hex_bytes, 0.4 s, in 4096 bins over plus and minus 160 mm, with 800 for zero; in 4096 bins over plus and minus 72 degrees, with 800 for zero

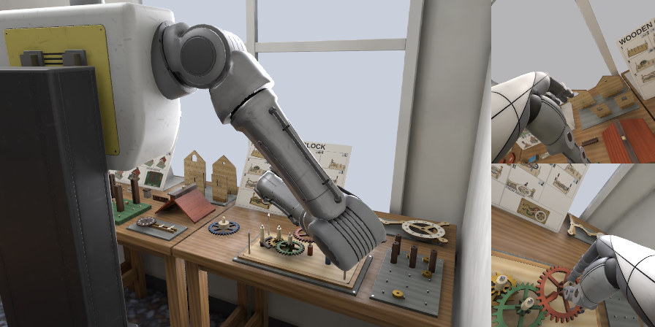R 182 496 1016, 2 100 2, 77 -2 64, 1, tips 17 38 134, 18 62 135, 7 49 68, -12 47 60. L -285 237 1386, 0 100 0, -33 0 -94, 104, tips 9 10 133, 25 -112 135, 6 -113 135, -11 -113 131. Base. Camera 607, -1 29 96, 100 2 0

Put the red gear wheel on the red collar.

7F37F8925806824800FFF823809804800800800800800800800800800800800800800800800000800800800800800800800800800800800800800800800
